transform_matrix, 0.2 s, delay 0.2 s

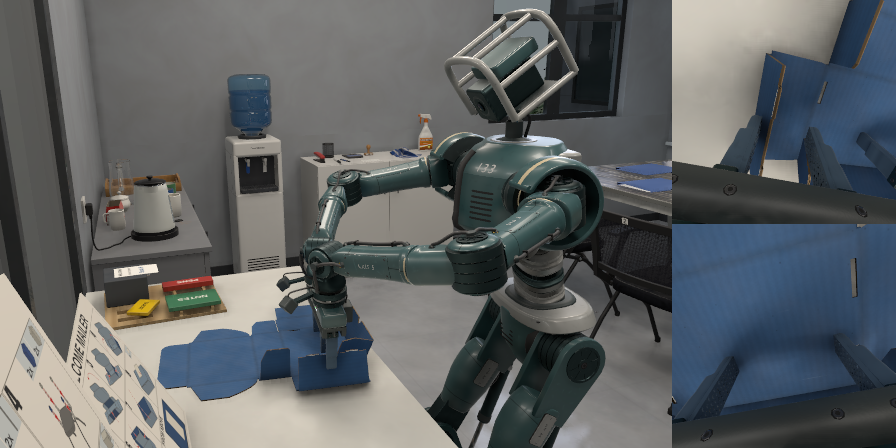R 466 -38 15, -1 0 -100, 0 -100 0, 100. L 488 156 68, 0 -12 -99, 0 -99 12, 46. Base. Camera 695 1236 635, -20 -94 -26, -98 21 -2
right matrix: 1.000 0.003 -0.006 0.466 0.003 -1.000 0.000 -0.038 -0.006 0.000 -1.000 0.015; gripper: 0.100
left matrix: 1.000 -0.002 0.003 0.488 -0.001 -0.993 -0.117 0.156 0.003 0.117 -0.993 0.068; gripper: 0.046
base: 0.000 0.000 0.000

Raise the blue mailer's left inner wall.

right matrix: 1.000 0.004 -0.013 0.465 0.004 -1.000 0.003 -0.040 -0.013 -0.003 -1.000 0.003
left matrix: 1.000 -0.001 -0.005 0.489 -0.002 -0.971 -0.241 0.120 -0.005 0.241 -0.971 0.051; gripper: 0.045
